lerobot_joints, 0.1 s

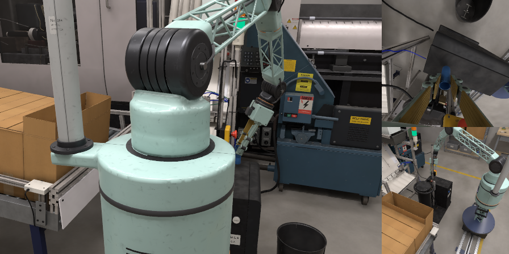R joints 18 69 79 28 49 35, 861 -148 700, -10 41 -91, -97 -25 -1, 32. Torso joints 167. Base. Camera -623 -155 1268, 94 16 -30, 17 -98 2
{"j1.pos": 18.3, "j2.pos": 69.2, "j3.pos": 79.0, "j4.pos": 28.1, "j5.pos": 48.9, "j6.pos": 35.3, "grip.pos": 18, "t1.pos": 166.7, "forward.pos": 0.0, "left.pos": 0.0, "turn_left.pos": 0.0}

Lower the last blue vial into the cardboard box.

{"j1.pos": 19.3, "j2.pos": 66.1, "j3.pos": 79.7, "j4.pos": 26.5, "j5.pos": 51.8, "j6.pos": 36.2, "grip.pos": 0, "t1.pos": 166.9, "forward.pos": 0.0, "left.pos": 0.0, "turn_left.pos": 0.0}
